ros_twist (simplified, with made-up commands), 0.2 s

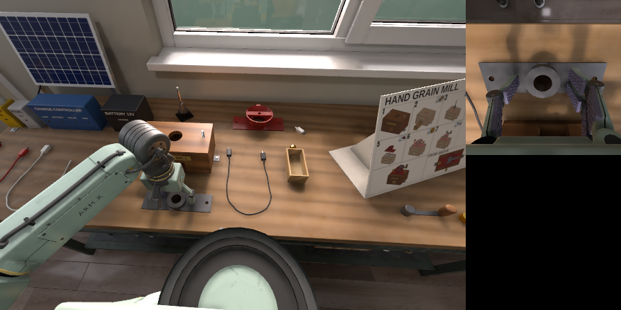R 462 184 823, 0 0 -100, 0 100 0, 80. Base. Camera 231 4 1341, 61 4 -79, 6 -100 0

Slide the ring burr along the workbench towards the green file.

twist: {linear: {x: 0.000, y: 0.000, z: 0.000}, angular: {x: 0.00, y: 0.00, z: 0.00}}
gripper: {position: 0.043}
cmd_vel: {linear: {x: 0.000, y: 0.000}, angular: {z: 0.00}}
